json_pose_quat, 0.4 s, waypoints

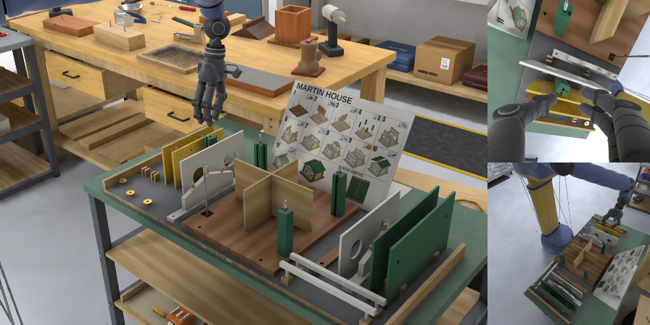R 842 -98 224, -19 -3 -98, -91 -37 19, 40, tips 0 -32 176, 15 31 178, -15 30 178. Base. Camera -176 -1377 968, 58 65 -49, 73 -68 -3
{"arm": {"position": [0.842, -0.098, 0.224], "rotation": [0.066, 0.825, -0.557, -0.070], "gripper": 0.040, "thumb": [0.000, -0.032, 0.176], "index": [0.015, 0.031, 0.178], "middle": [-0.015, 0.030, 0.178]}, "base": [0.000, 0.000, 0.000]}

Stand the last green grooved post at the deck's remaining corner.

{"arm": {"position": [0.843, -0.097, 0.210], "rotation": [0.074, 0.728, -0.677, -0.080], "thumb": [0.000, -0.031, 0.176], "index": [0.015, 0.030, 0.178], "middle": [-0.015, 0.030, 0.177]}}
